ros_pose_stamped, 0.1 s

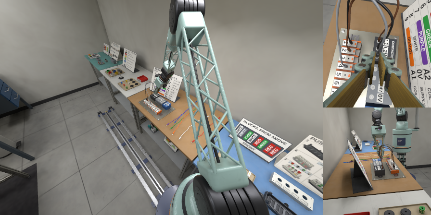R 996 -96 155, 45 19 -87, 37 -93 -1, 8. Base. Head -20 44. Camera 58 182 861, 67 -25 -70, -34 -94 0
pose: {position: {x: 0.9957, y: -0.0963, z: 0.1546}, orientation: {x: -0.952, y: -0.179, z: -0.245, w: 0.052}}
gripper: {position: 0.0082}
base: {forward: 0.0000, left: 0.0000, turn_left: 0.000}
head: {pan: -0.351, tilt: 0.769}

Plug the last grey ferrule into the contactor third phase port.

pose: {position: {x: 1.0071, y: -0.0926, z: 0.1244}, orientation: {x: -0.949, y: -0.177, z: -0.255, w: 0.050}}
gripper: {position: 0.0004}
base: {forward: -0.0001, left: 0.0000, turn_left: 0.000}
